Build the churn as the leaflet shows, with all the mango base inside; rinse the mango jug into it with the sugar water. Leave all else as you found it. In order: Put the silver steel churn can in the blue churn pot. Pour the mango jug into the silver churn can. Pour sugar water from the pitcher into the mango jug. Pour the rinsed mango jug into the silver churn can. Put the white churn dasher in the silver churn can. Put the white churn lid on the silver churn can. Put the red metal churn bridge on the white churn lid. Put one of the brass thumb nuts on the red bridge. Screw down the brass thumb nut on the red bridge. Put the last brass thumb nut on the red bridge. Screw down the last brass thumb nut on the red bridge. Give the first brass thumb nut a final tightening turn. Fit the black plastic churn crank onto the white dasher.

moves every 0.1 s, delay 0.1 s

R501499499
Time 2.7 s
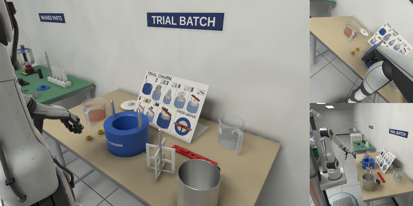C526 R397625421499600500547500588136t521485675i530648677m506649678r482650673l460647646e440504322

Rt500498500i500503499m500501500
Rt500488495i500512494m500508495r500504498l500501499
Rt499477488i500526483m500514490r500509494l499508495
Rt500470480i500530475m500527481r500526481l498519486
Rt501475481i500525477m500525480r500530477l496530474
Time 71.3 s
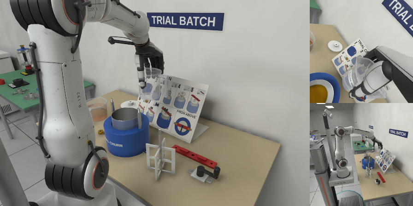C526 R493586481504600501526498596104t522502679i530625678m505629679r482623673l461624655e456504349

R550499479499508498500
R551499481499508498500
R551500483499508499500
R552500485499508499500
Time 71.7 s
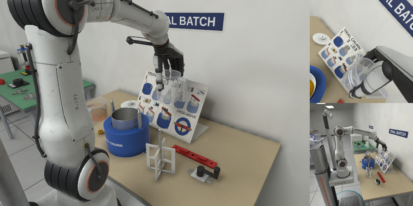C526 R515585472504600500538498592104t522502679i530625678m505629679r482623673l461624655e458504349

R552499487499507499500
R553499488499507499500
R553499490500507498500
R553500492500507498500
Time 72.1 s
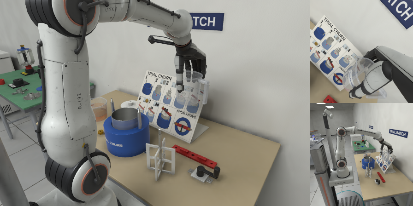C526 R538585467504600499548499587104t522502679i530625678m505629679r482623673l461624655e463505355

R554500492500507498500
R553500492500507499500
R552503492500507499500
R550510493500508498500
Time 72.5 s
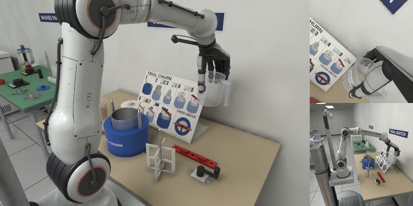C526 R561586464504600499558499582104t522502679i530625678m505629679r482623673l461624655e474508362

R547519494500510498500
R540530494500512498500
R529538495500512499500
R518542497500511498500
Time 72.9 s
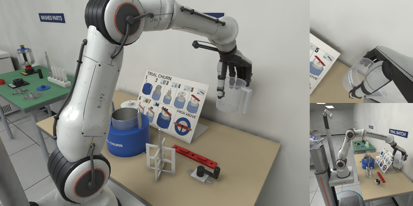C526 R580596461503600498570499571104t522502679i530625678m505629679r482623673l461624655e483513369

R509543499500510498500
R502543500500510498500
R500544500500509499500
R498544500500509499500
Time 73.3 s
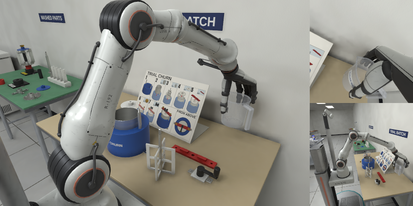C526 R585615460503600498581499559104t522502679i530625678m505629679r482623673l461624655e487516373

R498544500499509499500
R498540501500508499500
R499534500500506499500
R499524499
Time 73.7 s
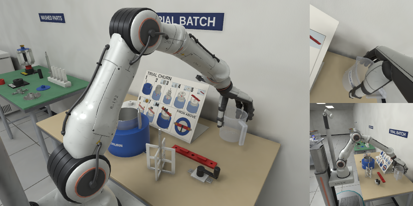C526 R585634461503600497588499548104t522502679i530625678m505629679r482623673l461624655e491521379

R499514500500501499500
R499505500
hold
R499499499
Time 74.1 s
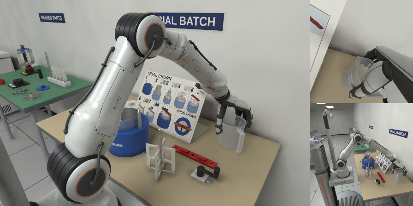C526 R585639461504600497589498546104t522502679i530625678m505629679r482623673l461624655e492522381

R499499499
hold
R500498500500500501500t499513501i499487500m501493499r501497500
R500497499t500503500i500497500m500498500r500499500
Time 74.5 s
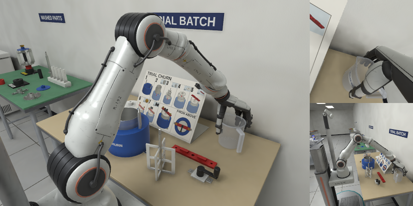C526 R584640461504600497589498546104t522502679i530625678m505629679r482623673l461624655e492522381

R499496499t500499500i500501500m500501500r500501500l500501500
R499497499t500498500i500502500m500502500r500502500
Rt500498501i500502500m500502500r500503500
Rt500499500i500502500m500502500r500503500l500501500
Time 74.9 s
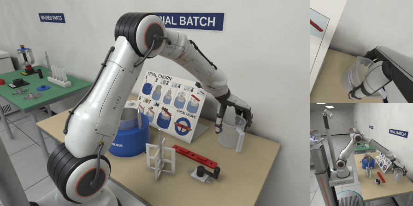C526 R584639461503600497589499546109t522499678i530627678m506631679r482625673l460625655e492522380

Rt500492499i500509500m500510500r500509500l500509497
Rt499481494i499518499m500518499r500518500l500516493
Rt499482494i499514500m500514499l501514494
Rt499490496i500506500m500507499r501512499l500513494
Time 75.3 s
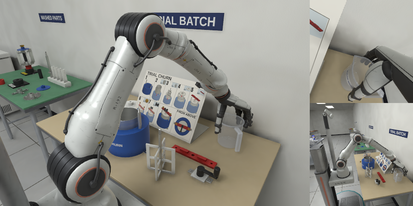C526 R584639461503600497589499546136t522486676i530642678m505645679r482639673l460636651e492522380

Rt500499500i500502500r500506499l500506497
Rt500503502r500504500l499503498
Rt500505503
hold
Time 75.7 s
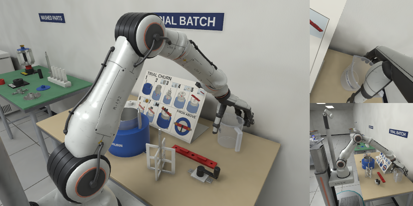C526 R584639461503600497589499546136t522482674i530647677m505648678r482648673l461642648e492522380

hold
hold
hold
hold
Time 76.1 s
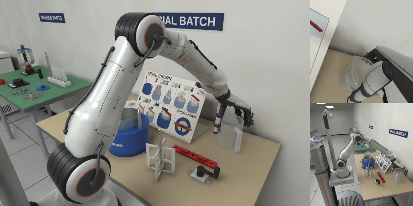C526 R584639461503600497589499546136t522486675i530647677m505648678r482648673l461641649e492522380

hold
hold
hold
hold
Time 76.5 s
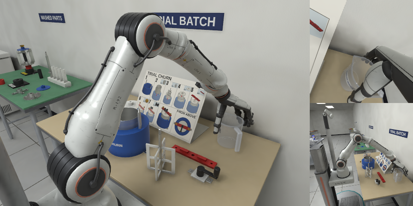C526 R584639461503600497589499546136t522486676i530647677m505648678r482648673l461641649e492522380

hold
hold
hold
hold
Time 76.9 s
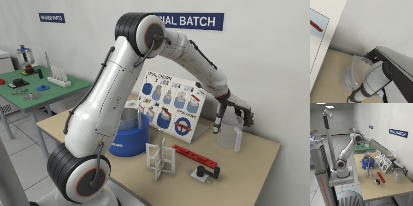C526 R584639461503600497589499546136t522486676i530647677m505648678r482648673l461641649e492522380

hold
hold
hold
hold
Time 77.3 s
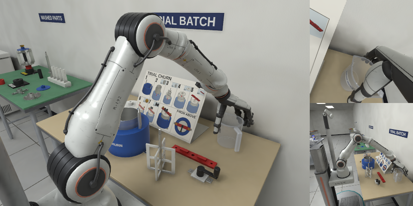C526 R584639461503600497589499546136t522486676i530647677m505648678r482648673l461641649e492522380

hold
hold
hold
hold
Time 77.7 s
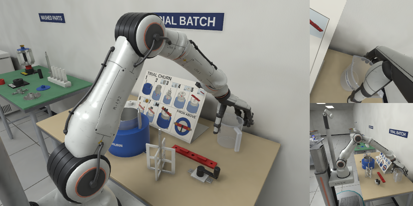C526 R584639461503600497589499546136t522486676i530647677m505648678r482648673l461641649e492522380

hold
hold
hold
hold
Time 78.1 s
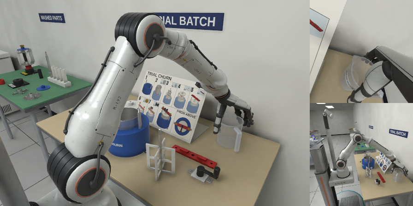C526 R584639461503600497589499546136t522486676i530647677m505648678r482648673l461641649e492522380

hold
hold
hold
hold
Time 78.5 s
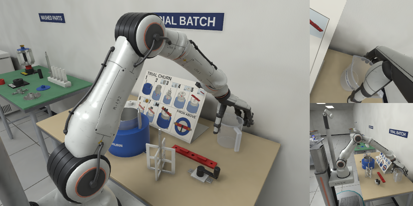C526 R584639461503600497589499546136t522486676i530647677m505648678r482648673l461641649e492522380

hold
hold
hold
hold
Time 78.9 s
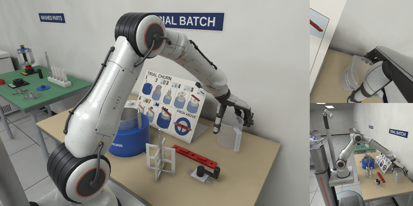C526 R584639461503600497589499546136t522486676i530647677m505648678r482648673l461641649e492522380

hold
R499496499t500501501i500499501m500498500r500499500l499504498
R499479499t500496499i500504499m500504499r500504499l500505497
R500461499t500489495i500514493m500510495r500510495l500511494
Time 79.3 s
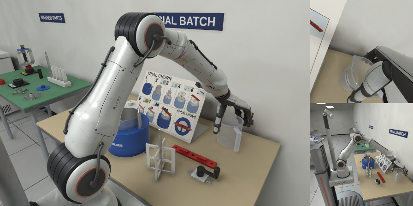C526 R584637461503600497589499546136t521486676i530646678m505647678r482648673l461641649e491521379

R500450500t500487493m500514493r500511494l499516490
R500448500i500509494r500510494
R500445500499500500500
R499446500l500503498
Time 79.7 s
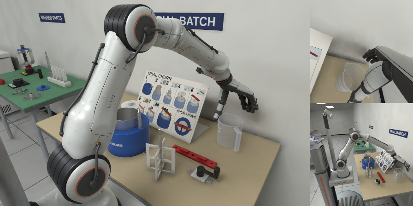C526 R584616461503600497589498546136t521472669i530659671m505661671r482660666l460657639e485516374

R499446500
R500445500500500500500t500499498
R500448499
R500454499
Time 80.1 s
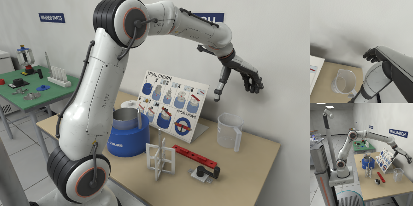C526 R584592461504600497589498546136t522473669i530660670m505661671r482662666l460657639e482513371

R500472499
R500490499
hold
hold
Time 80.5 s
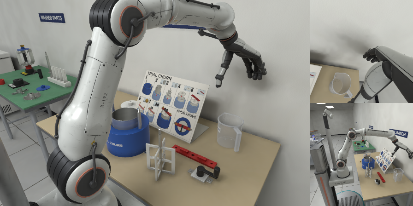C526 R584582461503600497589499546136t522473668i530660670m505661671r482662665l460657639e482513370

R499499499
hold
B499505500
B498513500
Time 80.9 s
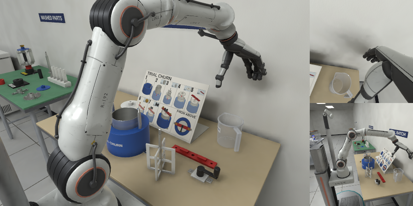C526 R584582461503600497589499546136t522473668i530660670m505661671r482662665l460657639e481513371

B497522500
B496529500
B495536500
B494543500
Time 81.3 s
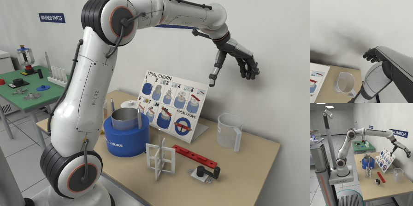C526 R575582466503600497589499546136t522473668i530660670m505661671r482662665l460657639e470513377

B494550499
B493555499
B492560500
B491564500
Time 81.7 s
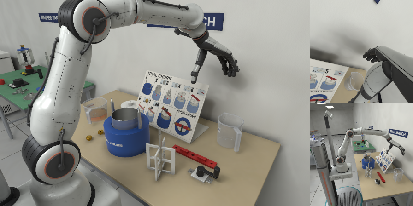C526 R555583478503600497589499546136t522473668i530660670m505661671r482662665l460657639e449513389

B491566500
B491568500
B491568500
B491568500
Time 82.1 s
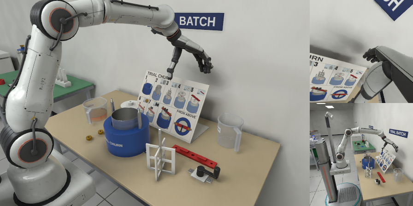C526 R529582493503600497589499546136t522473668i530660670m505661671r482662665l460657639e423513404

B491567500
B492565499
B492562499
B492557500
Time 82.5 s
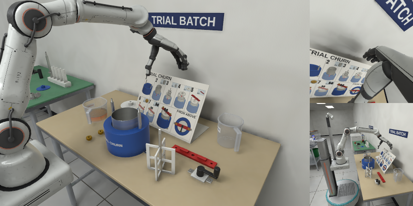C526 R504582508503600496589499546136t522473668i530660670m505661671r482662665l460657639e398513419

B493551500
B494544500
B495538500
B496531500
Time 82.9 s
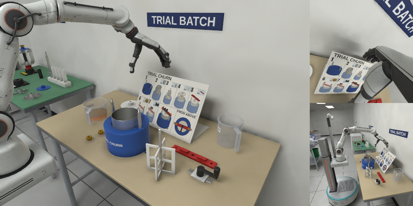C526 R485582519503600496589499546136t522473668i530660670m505661671r482662665l460657639e381513429

B497524500
B498515500
B499507500
hold
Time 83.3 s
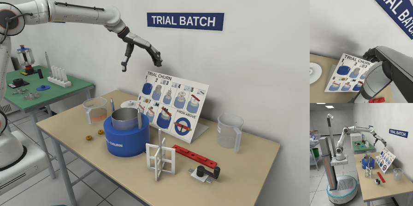C526 R477582524504600496589498546136t522473668i530660670m505661671r482662665l460657639e374513433

hold
hold
hold
hold
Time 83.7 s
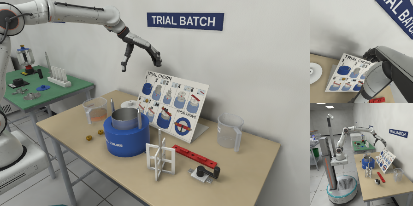C526 R477582523503600497589499546136t522473668i530660670m505661671r482662665l460657639e374513433

hold
R482509501500504500500
R464519503501508500500
R455524504501510500500
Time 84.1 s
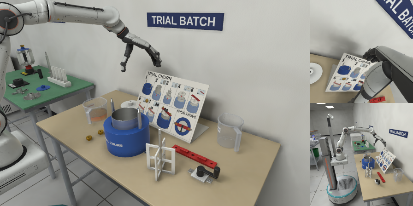C526 R472585524503600497591499542136t522473668i530660670m505661671r482662665l460657639e370511432

R455524504500511500500
R455525505500511501500
R455525505500510501500
R455525504500510501500
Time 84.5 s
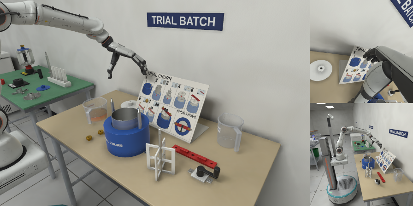C526 R452597526502600498597498526136t522473668i530660670m505661671r482662665l460657639e363509431

R455525504500510501500
R455525504500510501500
R455525504500510501500
R456525504501510502500
